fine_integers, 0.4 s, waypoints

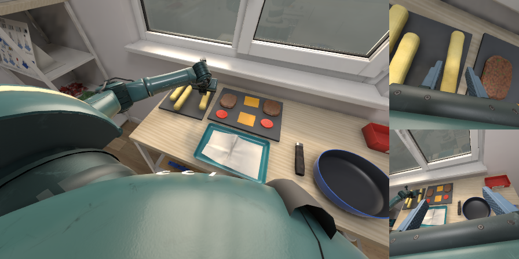R 301 -305 1386, 85 27 -46, 28 -96 -5, 110. L 632 297 924, 57 14 -81, 27 -96 2, 47. Base. Head 31 52. Camera 93 39 1368, 52 32 -79, 52 -85 0
30145,-30528,138572,-25131,-3122,-15179,11000,63200,29727,92427,-28989,-4078,-9450,4742,0,0,0,5487,9093

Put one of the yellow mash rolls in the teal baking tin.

30146,-30524,138549,-25130,-3121,-15179,11000,63000,29885,89138,-28995,-4087,-9458,4742,-14,-23,2,5486,9087
